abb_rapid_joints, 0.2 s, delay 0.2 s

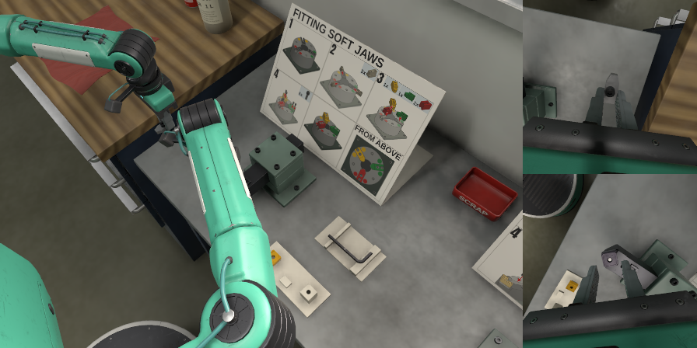R joints 102 -4 -97 77 -76 85 -69, 548 159 137, 0 0 -100, 52 86 0, 34. L joints 129 66 -124 115 105 -87 58, 496 370 164, -1 0 -100, -24 97 0, 17. Torso joints 551. Base. Camera 485 -362 944, 14 52 -84, 88 -46 -13
T_ROB_R: MoveAbsJ [102.3,-3.9,-97.0,77.1,-76.2,85.1,-69.1], vmax, fine, tool0;
T_ROB_R: g_MoveTo 34.2;
T_ROB_L: MoveAbsJ [129.1,66.3,-123.7,115.1,104.6,-86.7,57.6], vmax, fine, tool0;
T_ROB_L: g_MoveTo 17.1;
Set_torso [550.5];
Set_base [0.0,0.0,0.0];

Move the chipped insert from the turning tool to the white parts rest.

T_ROB_R: MoveAbsJ [101.5,-4.0,-97.6,77.4,-76.9,84.3,-68.8], vmax, fine, tool0;
T_ROB_L: g_MoveTo 0.0;
Set_base [0.0,0.1,0.0];
